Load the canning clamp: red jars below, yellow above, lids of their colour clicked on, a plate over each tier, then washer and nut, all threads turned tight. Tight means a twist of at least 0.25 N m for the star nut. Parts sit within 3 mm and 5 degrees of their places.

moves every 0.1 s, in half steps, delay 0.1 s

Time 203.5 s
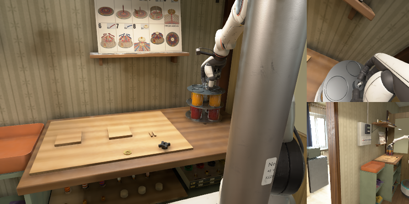C519 R570575513499600499496501600013t525542654i525590656m509562591r486558581l469558574e561486382

Rt500504499i501496499m500501500r500501500
Rt501500500i500499500m500499501r500499500l500499501
Rt500499500i500501500
Rt500498500i500501500r500499500
Rt499498500i500502500l501500500
Rt499497500i499503500
Rt499494500i499508500m500500506r500500504l501499503
Rt499496500i499509500m500500509r500499505l501499505
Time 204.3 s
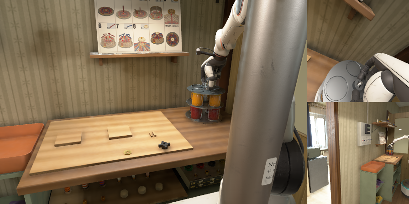C519 R570575513499600499496501600017t524539655i524592656m509562590r486558581l469558574e561486382

Ri499508500m500500509
Rm500500508r500500507
Rm500500506r500500506l500500502
R499496498r500500506l500500502
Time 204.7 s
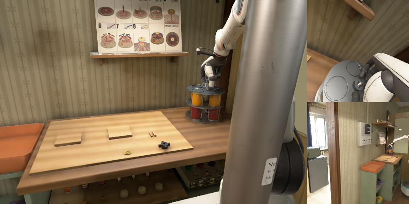C519 R570575513499600499496501600026t524535654i523601656m509561603r486557589l469557579e561486382

R499492498i500500501l500500502
R500488497t500501500r500500502l501499505
R496478495t500504499i500496499m500500499r500500499l501499503
R489468494500496500500t501507498i501493497m500500495r500500496l501500498
